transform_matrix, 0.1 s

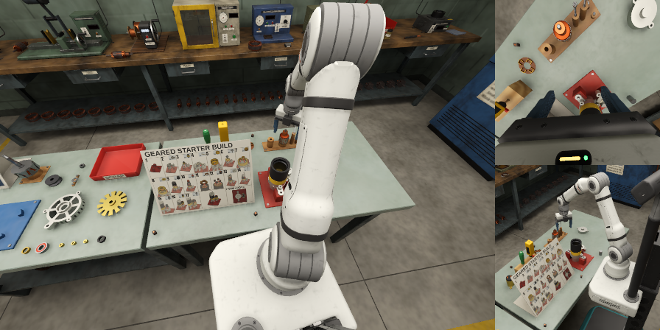R 531 -190 219, -1 0 -100, -67 -74 1, 90. Base. Head -15 53. Camera -4 131 782, 58 -15 -80, -26 -97 0
matrix: 0.745 -0.667 -0.008 0.531 -0.667 -0.745 -0.001 -0.190 -0.005 0.006 -1.000 0.219; gripper: 0.090
base: 0.000 0.000 0.000
head: -0.261 0.926

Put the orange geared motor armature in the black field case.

matrix: 0.638 -0.770 0.000 0.588 -0.770 -0.638 -0.003 -0.220 0.002 0.001 -1.000 0.205
head: -0.259 0.925
